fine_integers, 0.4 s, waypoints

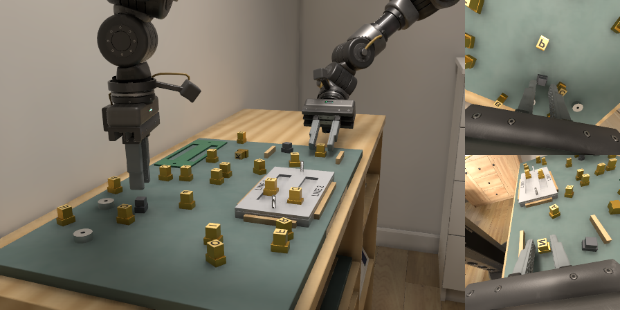R 422 -229 42, -7 86 -51, 100 8 0, 28. L 599 168 70, 0 0 -100, -34 94 0, 23. Base. Camera 165 732 307, 42 -86 -28, -90 -43 -3
42179,-22889,4238,-15196,-16417,-8596,2809,59948,16775,7046,-5464,30904,43,2309,0,0,0

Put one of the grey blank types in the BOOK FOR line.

42355,-25663,6586,-15216,-16416,-8589,2809,59939,16779,7053,-5462,30904,41,2309,0,0,-1
